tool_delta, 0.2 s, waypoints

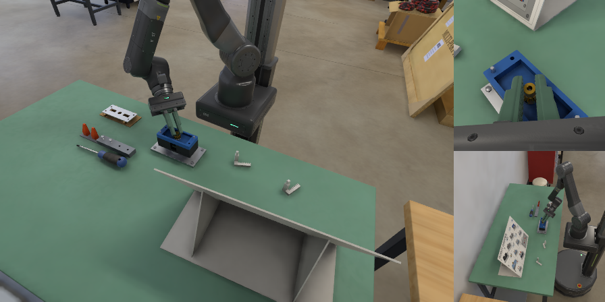R -125 523 588, 38 57 -73, -88 -1 -47, 12. Base. Camera 612, 5 71 70, 100 -7 0

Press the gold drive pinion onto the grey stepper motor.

R500500501500499500516 B500500500
